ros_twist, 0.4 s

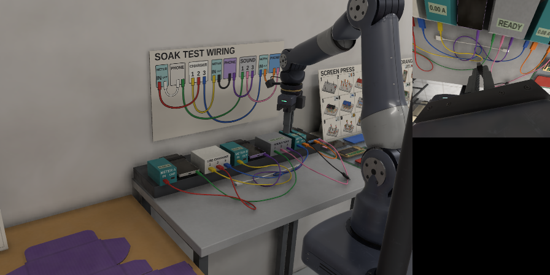R 479 -80 172, 0 0 -100, 45 -89 0, 11. Base. Camera -379 798 591, 78 -51 -35, -54 -84 1

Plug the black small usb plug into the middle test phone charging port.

twist: {linear: {x: 0.075, y: 0.068, z: -0.130}, angular: {x: 0.00, y: 0.00, z: -0.57}}
gripper: {position: 0.000}
cmd_vel: {linear: {x: 0.000, y: 0.000}, angular: {z: 0.000}}
